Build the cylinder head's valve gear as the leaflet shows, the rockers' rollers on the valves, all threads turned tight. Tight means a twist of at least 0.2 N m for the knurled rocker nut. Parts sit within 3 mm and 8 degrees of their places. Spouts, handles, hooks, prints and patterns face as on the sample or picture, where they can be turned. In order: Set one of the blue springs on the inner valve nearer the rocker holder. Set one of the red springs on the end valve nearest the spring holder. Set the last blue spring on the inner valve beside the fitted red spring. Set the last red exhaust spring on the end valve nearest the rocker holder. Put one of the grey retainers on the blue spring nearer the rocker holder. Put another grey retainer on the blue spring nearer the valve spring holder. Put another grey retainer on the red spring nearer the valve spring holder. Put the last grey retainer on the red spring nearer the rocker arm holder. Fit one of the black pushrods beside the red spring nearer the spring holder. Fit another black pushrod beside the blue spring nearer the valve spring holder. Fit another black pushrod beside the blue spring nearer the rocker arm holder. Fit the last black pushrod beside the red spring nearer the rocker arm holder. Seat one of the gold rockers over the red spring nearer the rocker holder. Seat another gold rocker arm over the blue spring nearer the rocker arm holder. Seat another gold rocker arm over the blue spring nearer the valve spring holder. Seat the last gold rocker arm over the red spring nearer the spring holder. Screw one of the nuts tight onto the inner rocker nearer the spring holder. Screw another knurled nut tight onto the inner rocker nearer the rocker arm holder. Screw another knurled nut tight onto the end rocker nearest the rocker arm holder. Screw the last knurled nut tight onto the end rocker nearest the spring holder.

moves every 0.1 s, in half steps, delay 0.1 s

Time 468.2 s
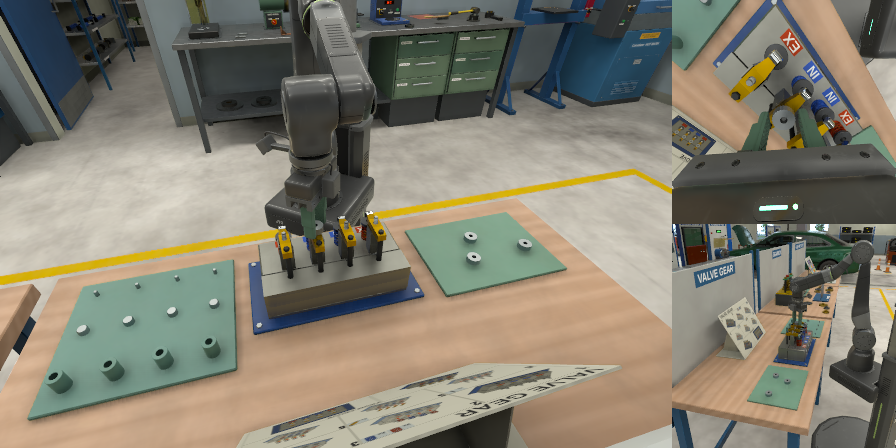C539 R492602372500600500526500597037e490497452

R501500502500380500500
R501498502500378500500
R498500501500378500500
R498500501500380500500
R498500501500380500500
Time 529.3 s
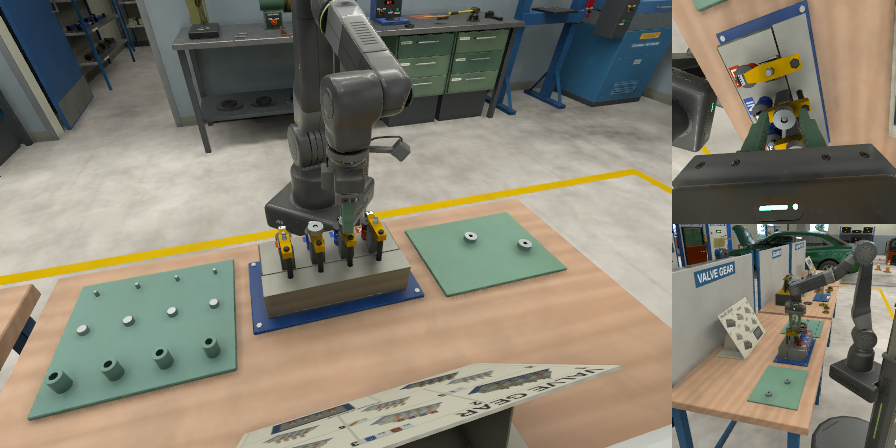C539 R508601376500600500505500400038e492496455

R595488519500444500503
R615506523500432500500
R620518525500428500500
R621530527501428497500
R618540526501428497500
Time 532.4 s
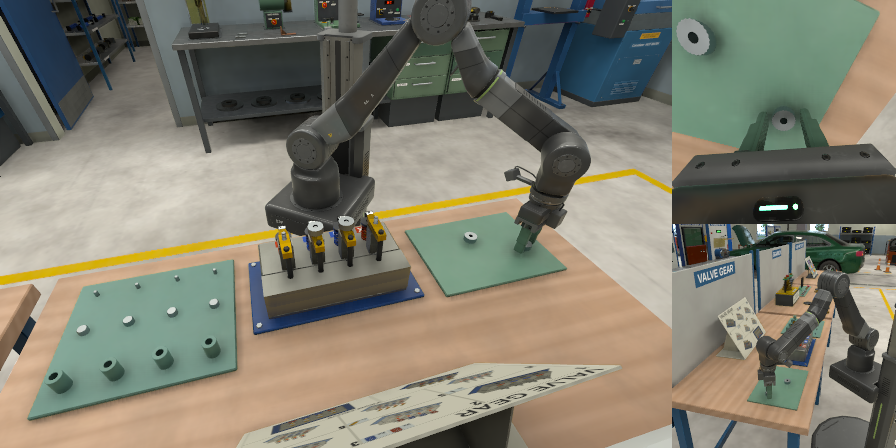C539 R613639398500600500579500562041e553524440

hold
hold
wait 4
R488476499499490498500
R473454495499478498500
R447446490500460500500
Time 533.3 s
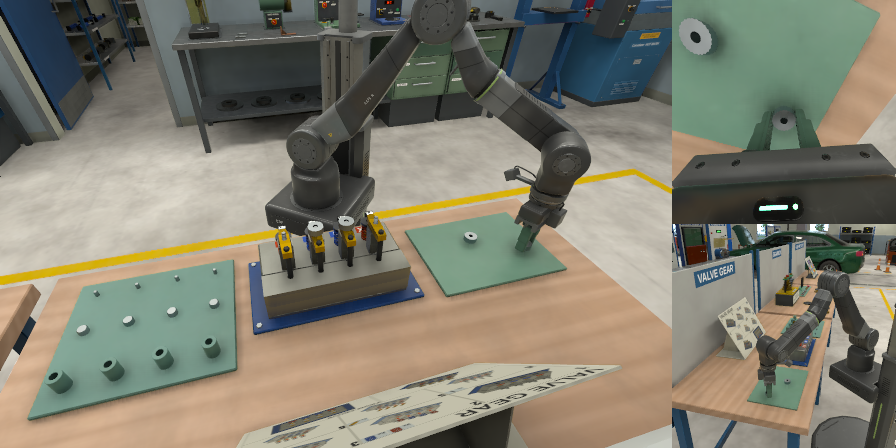C539 R613637398500600500577500564029e552523441

R424454485501442502500
R412456482500430500500
R408456483500428500500
R408456483501426502500
R407458482501426502500
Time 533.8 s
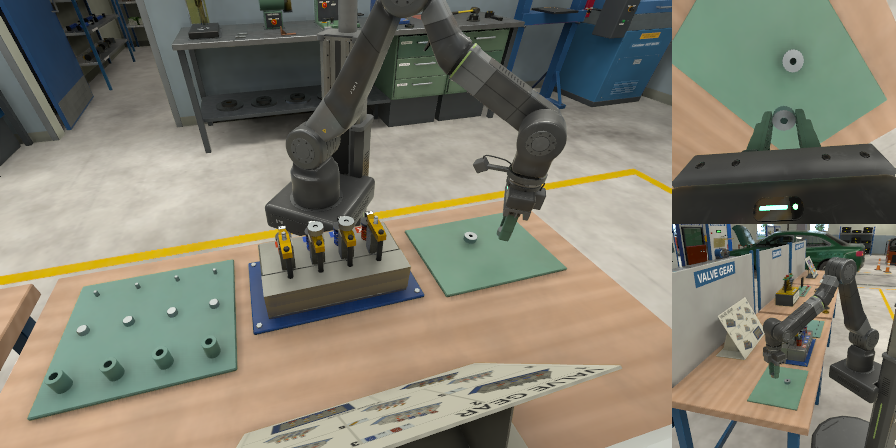C539 R594625394501600500534500594029e536511442

R407458482500426500500
R407456482498424501500
R408456483498424501500
R408458483500426500500
R408458483501426502500
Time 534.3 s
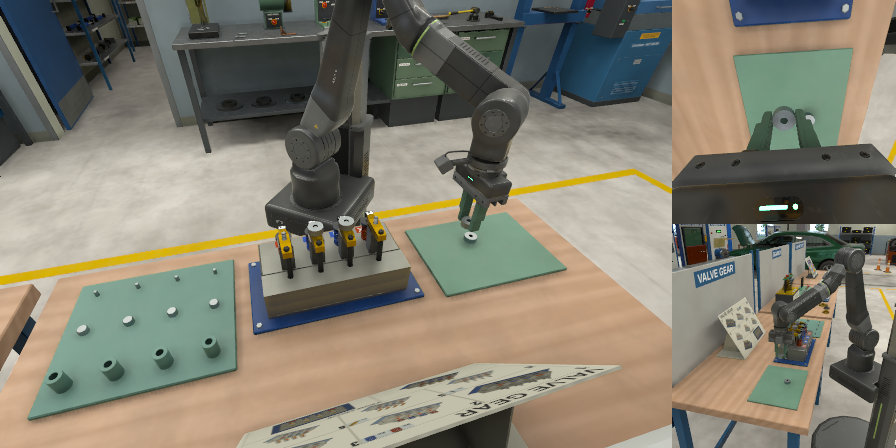C539 R570613389501600500466500594029e518503446

R407458482499426503500
R407458482498426501500
R408458483500424500500
R410458483500424500500
R410460483500426500500
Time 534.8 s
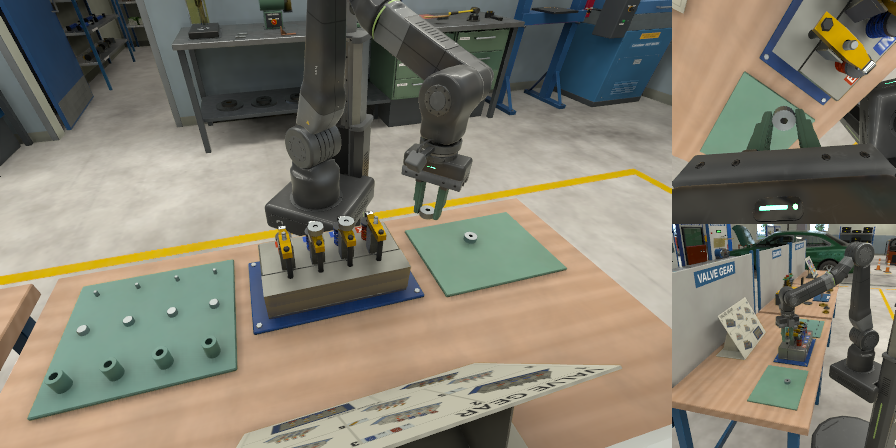C539 R545602384501600500414500551029e502498452

R413470484501430502500
R420482485499434503500
R437498488498448501500
R456508492500464500500
R479508497500482500500
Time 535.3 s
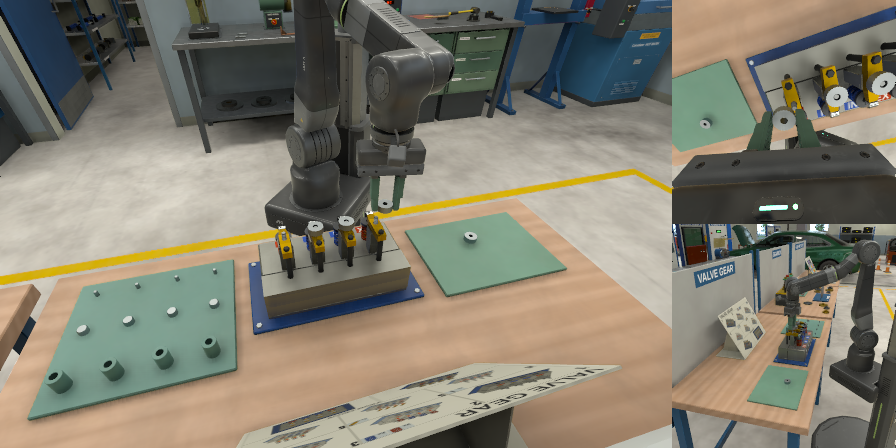C539 R524596380500600500400500493029e494496457

hold
hold
hold
R498500501500498500500
R498502501500494500500
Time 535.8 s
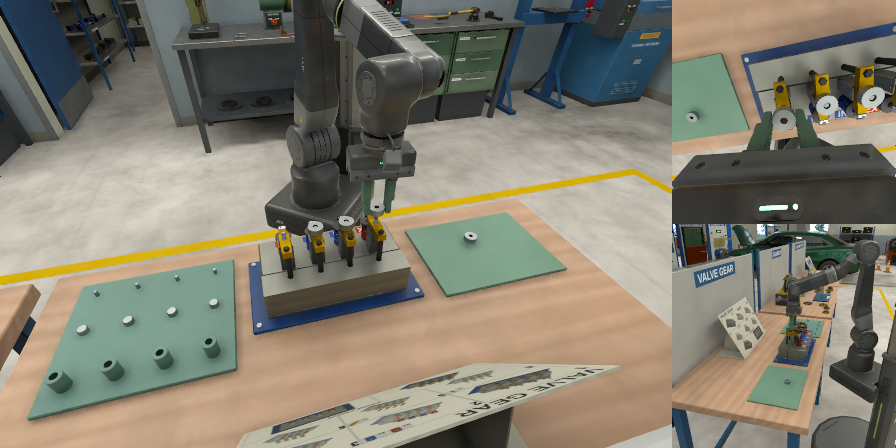C539 R521597380500600500401500485029e493496457

R498506501500488500500
R498506501500482500500
R498506501500476500500
R498506501500474500500
R500508500500476500500
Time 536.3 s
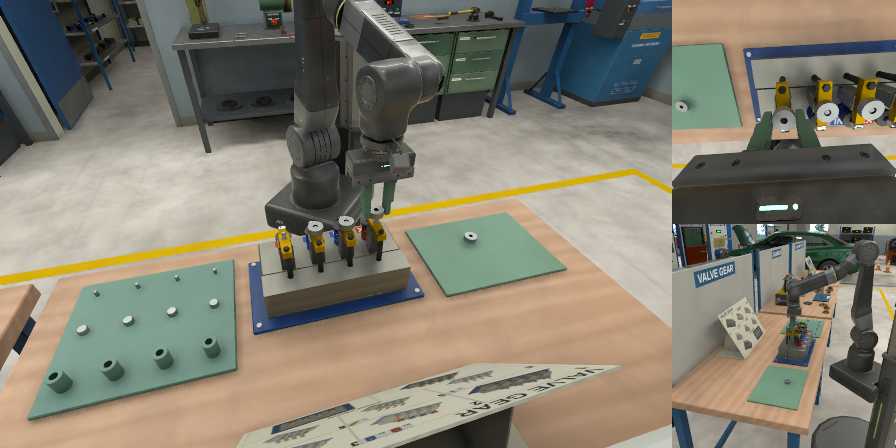C539 R521599380500600500405500470029e494496456

R498512501500486500500
R498510501
hold
hold
R498500501500550500500
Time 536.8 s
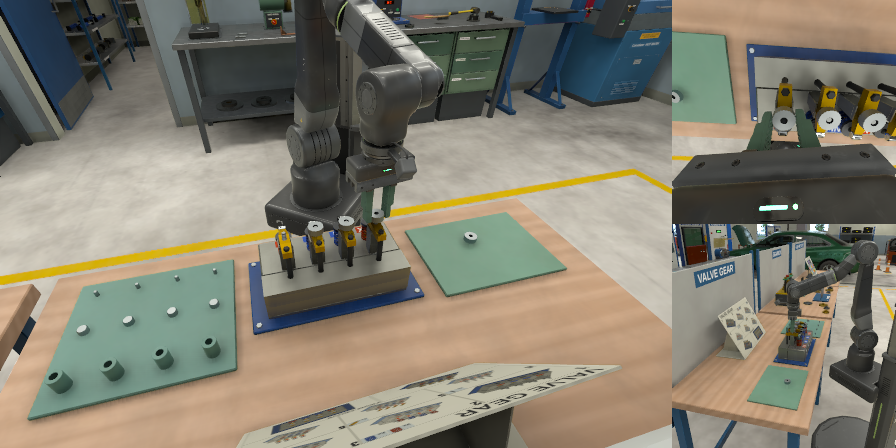C539 R521601380500600500408500462029e494497455

R498500501500600500500
R498500501500620500500
R498500501500620500500
R498500501500622500500
R498500501500622500500
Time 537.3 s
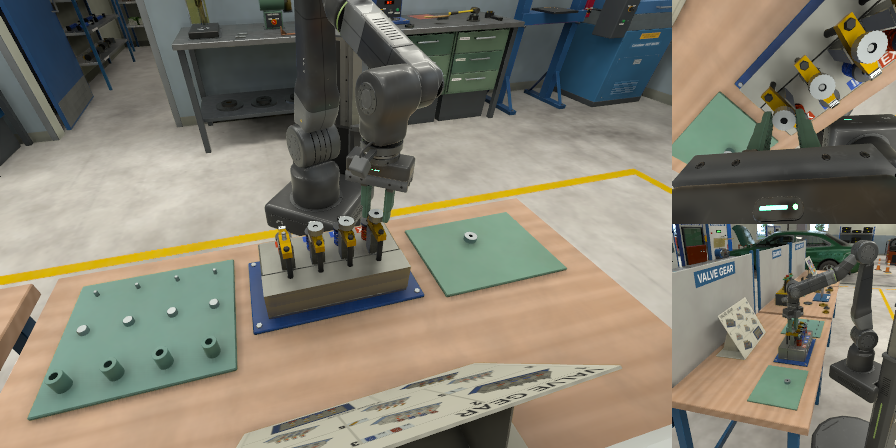C539 R521601380500600500413500550029e494497455

R498500501500622500500
R498500501500622500500
R498500501500620500500
R498500501500620500500
R498500501500622500500
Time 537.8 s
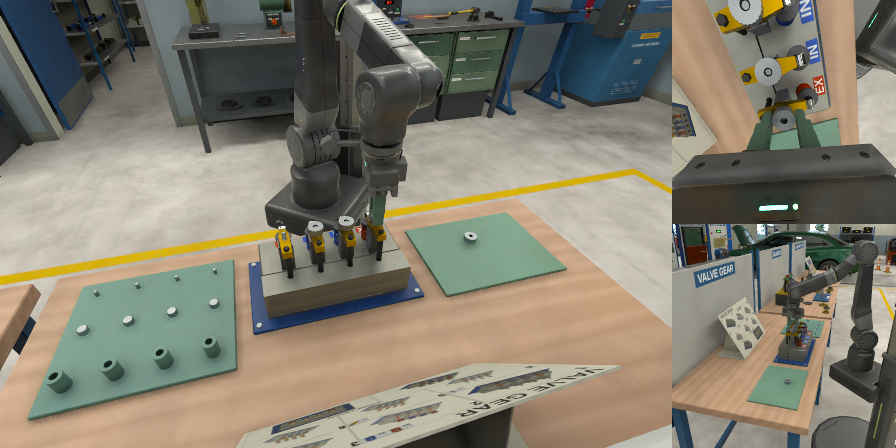C539 R521601380500600500507500600029e494497455

R498500501500622500500
R498500501500622500500
R498500501500622500500
R498500501500622500500
R498500501500622500500
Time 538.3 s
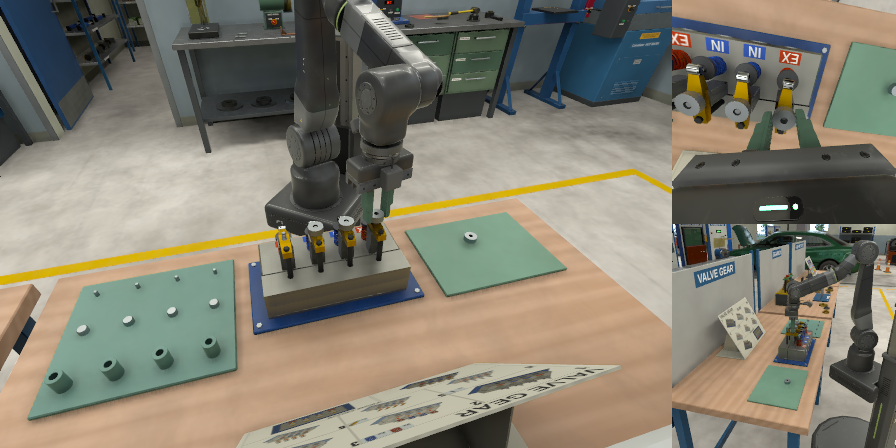C539 R521601380500600500593500537029e494497455

R498500501500622500500
R497500499500620500500
R497500499500620500500
R497500499500622500500
R498500501500622500500
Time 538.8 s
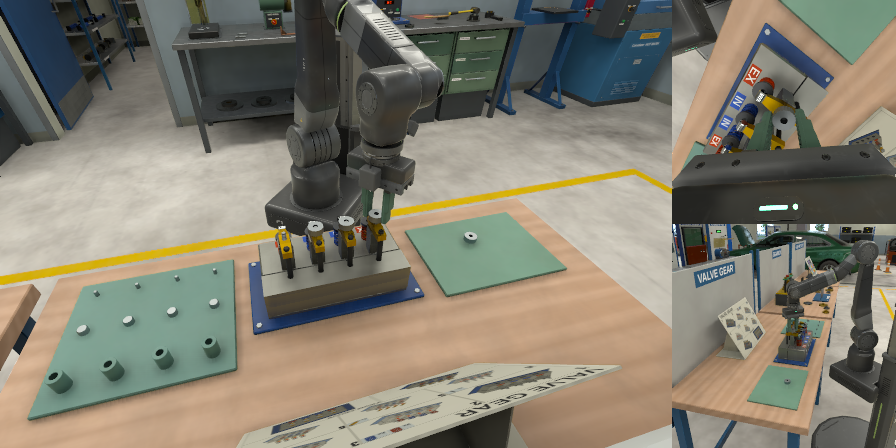C539 R521601380500600500574500432029e494497455

R498500501500622500500
R498500501500622500500
R498500501500622500500
R498500501500622500500
R496500502500616500510
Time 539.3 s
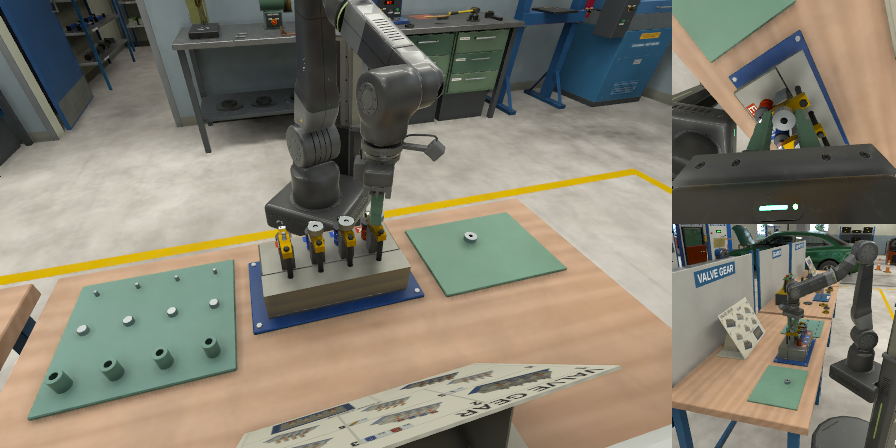C539 R521601380500600500470500404029e494497455

R496500502500586500508
R496500502500552500500
R498500501500524500500
hold
hold
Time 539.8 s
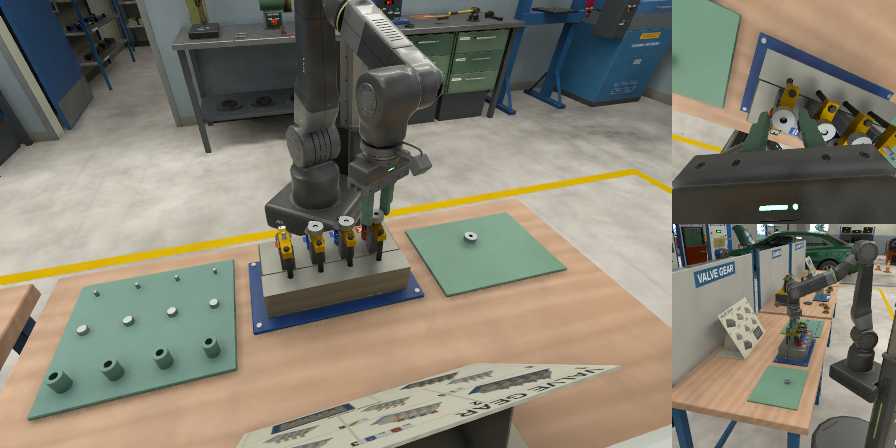C539 R521602380500600500424500435037e494497455

R498498501
hold
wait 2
R498498501500450500500
R498498501500400500500
R498498501500380500500
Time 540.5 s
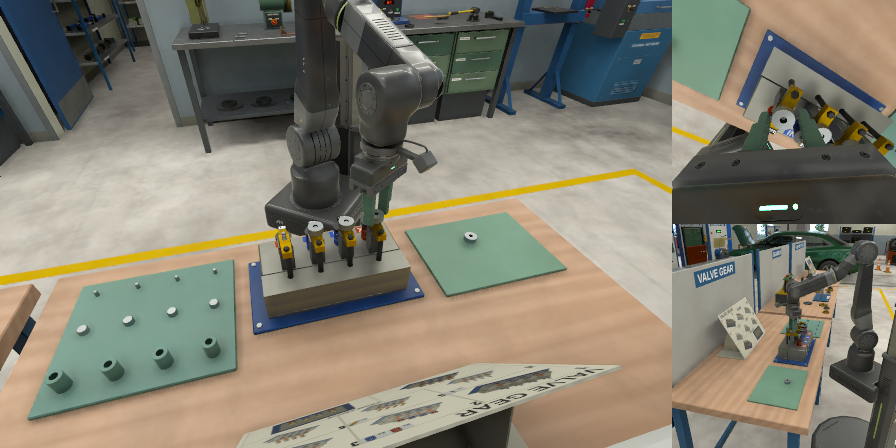C539 R521601379500600500442500418037e494497455

R498498501500380500500
R498498501500380500500
R499498503500380500500
R499500503500378500500
R498500501500378500500
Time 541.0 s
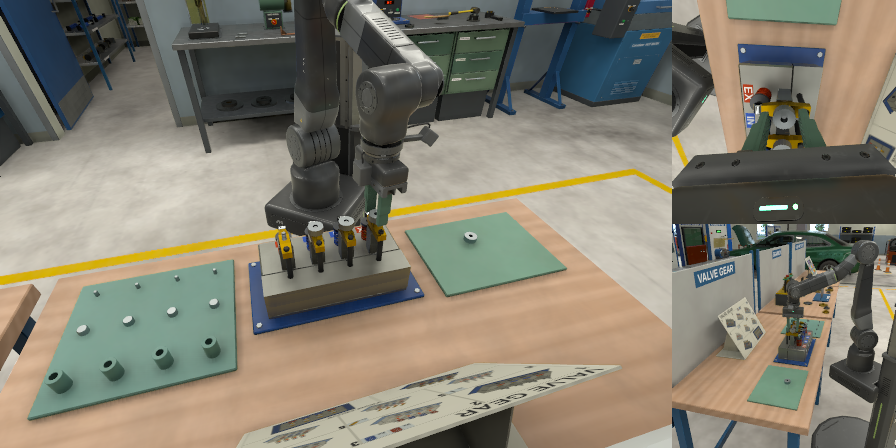C539 R521601380500600500548500412037e494497455

R500500500500380500500
R500498500500380500500
R498498501500378500500
R498500501500378500500
R498500501500380500500
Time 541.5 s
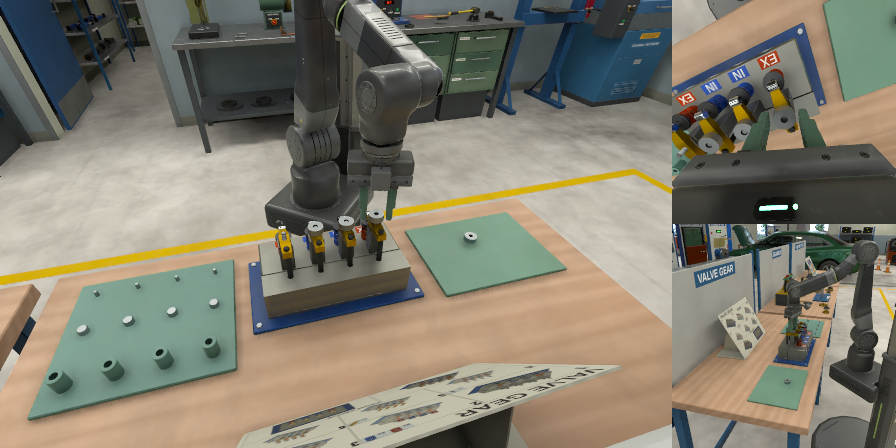C539 R521601380500600499600500505037e494497456

R498500501500380500500
R498498501500378500500
R498498501500378500500
R498500501500380500500
R498500501500380500500
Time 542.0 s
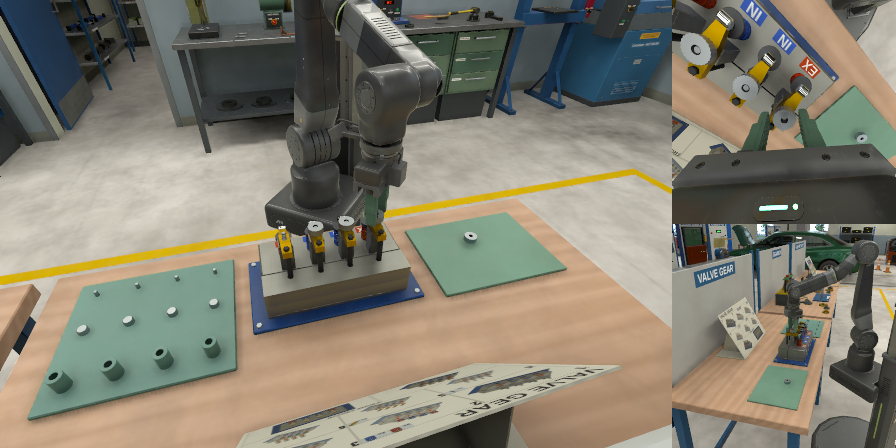C539 R521601380501600500539500592037e494497456

R498500501500378500500
R498500501500378500500
R498500501500380500500
R500498500500380500500
R500498500500378500500
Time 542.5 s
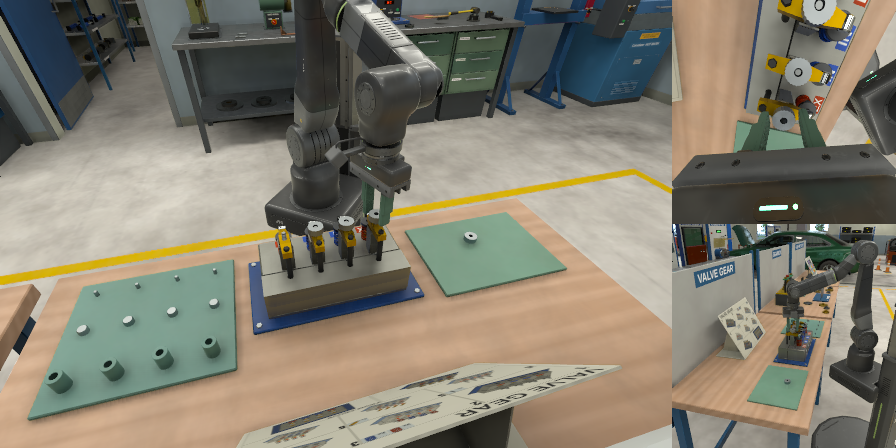C539 R521601380500600501435500576037e494497455

R499500503500378500500
R499500503499380498500
R498498501499386498488
R498498501500414500500
R498500501500448500500
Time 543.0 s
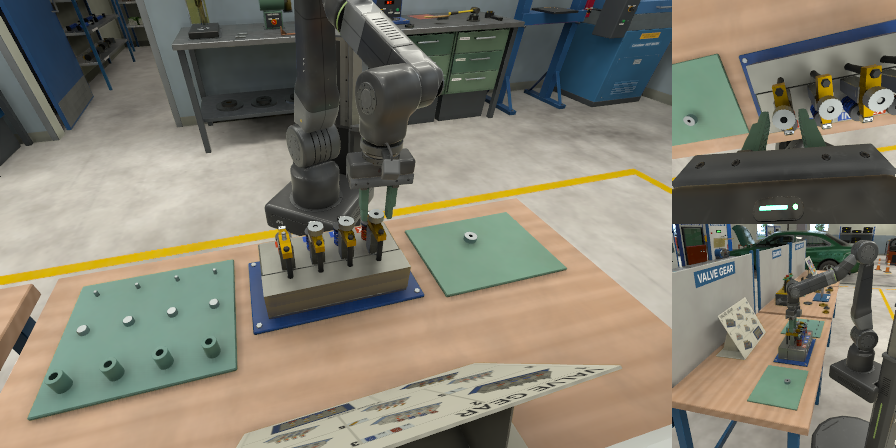C539 R521601380500600500402500479037e494497455

R498500501500476500500
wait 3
R498498501500500500496
hold
hold
R498498501500550500500
R498500501500600500500
